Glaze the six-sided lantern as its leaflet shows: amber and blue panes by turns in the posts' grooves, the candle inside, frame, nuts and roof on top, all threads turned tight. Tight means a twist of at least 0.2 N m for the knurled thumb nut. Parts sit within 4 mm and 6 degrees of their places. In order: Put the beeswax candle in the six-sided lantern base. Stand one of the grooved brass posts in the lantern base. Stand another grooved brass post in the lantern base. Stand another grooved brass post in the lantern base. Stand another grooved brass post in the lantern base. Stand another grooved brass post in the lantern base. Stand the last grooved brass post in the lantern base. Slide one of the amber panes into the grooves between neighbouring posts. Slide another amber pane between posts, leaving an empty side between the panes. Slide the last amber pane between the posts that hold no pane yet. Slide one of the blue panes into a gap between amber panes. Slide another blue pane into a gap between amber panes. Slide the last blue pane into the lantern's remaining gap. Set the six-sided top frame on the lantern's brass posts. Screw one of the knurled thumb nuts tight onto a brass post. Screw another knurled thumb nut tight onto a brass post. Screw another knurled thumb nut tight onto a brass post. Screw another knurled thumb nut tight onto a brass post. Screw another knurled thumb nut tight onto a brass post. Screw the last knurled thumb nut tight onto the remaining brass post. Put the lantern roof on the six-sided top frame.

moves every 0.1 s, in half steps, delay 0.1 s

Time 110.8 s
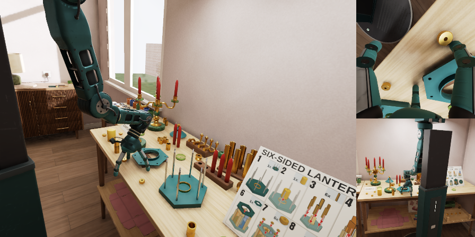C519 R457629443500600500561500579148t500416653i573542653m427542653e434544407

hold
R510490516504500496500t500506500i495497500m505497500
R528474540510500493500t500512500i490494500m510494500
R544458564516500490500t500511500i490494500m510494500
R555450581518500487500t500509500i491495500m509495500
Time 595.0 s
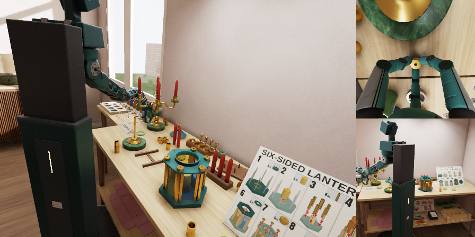C519 R452627601514599489401513494019t500482652i515509652m484509652e413566541

R479464493496460501500
R467462487494446502500
R460456484492440502500t500510496i488493494m513492494
R451450483492442502500t500511495i486492493m514491493
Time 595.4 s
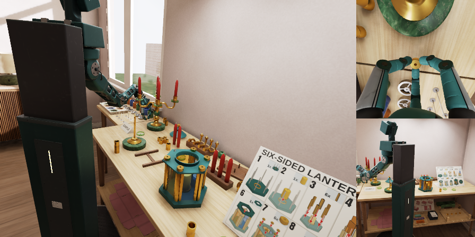C519 R447619599516598491407512465019t500482652i515509652m484509652e409578533

R441444483492450502500t500513494i485491491m516490491
R431442482494462502500
R424440480496474501500
R416444474496486501500i485491492
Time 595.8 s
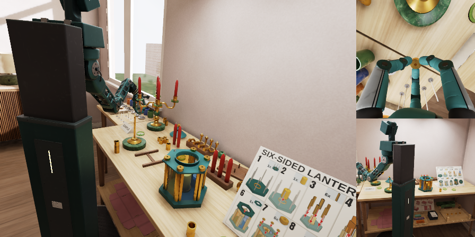C519 R434608595518598493424509435019t500482652i515509652m484509652e403583530

R412448469498494501500
R417464455500498500500
R428484435502500499500
R448504419
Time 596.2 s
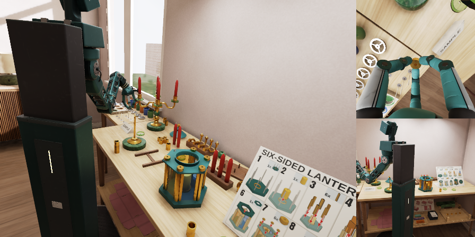C519 R416598587519598494428510431019t500482652i515509652m484509652e394586526

R474520408500502500500
R495532402500502500500
R509538400
R514534411
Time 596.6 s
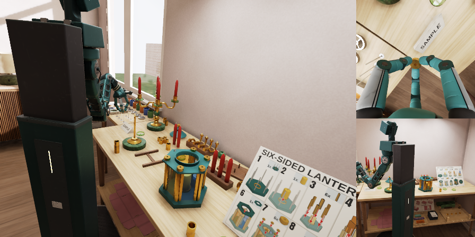C519 R411603567519598495428511431019t500482652i515509652m484509652e393597510

R515528429
R512520453
R505510480t500508496i490494495m511493494
Rm511493494
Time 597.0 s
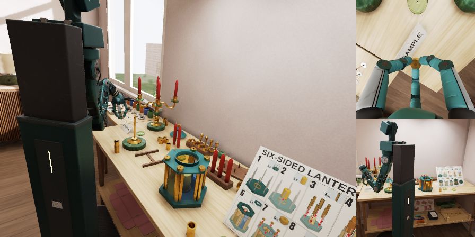C519 R414608554519598495428511432019t500482652i515509652m484509652e394602500

Rm511492494
R500500500m511492494
R500496500m511492494
R500490500m511492494e500490500
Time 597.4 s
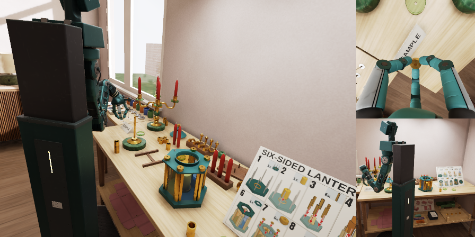C519 R414608554519598495428510432019t500482652i515509652m484509652e394602500

R500480500m511492494e501480498
R500472500m511492494e501470498
R500464500m511492494e501464498
R500454500m511492494e501458502
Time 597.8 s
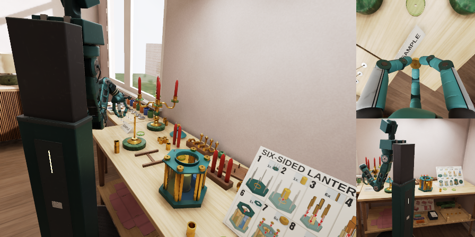C519 R414603554519598495428510432019t500482652i515509652m484509652e394596500

R500446500m511492494e500454508
R500448500m511492494e500454506
R500452500m511492494e501456504
R502456499m511492493e501458502
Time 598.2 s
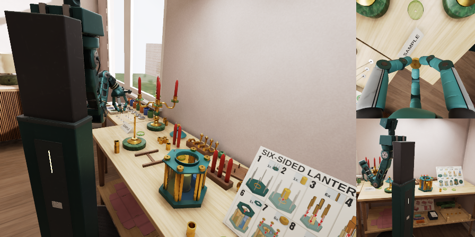C519 R414592554519598495428510432019t500482652i515509652m484509652e394586501

R500460500m511492493e500460500
R500460500m511492494e500460500
R500460500m510492494e499460498
R500458500m510492494e500458500
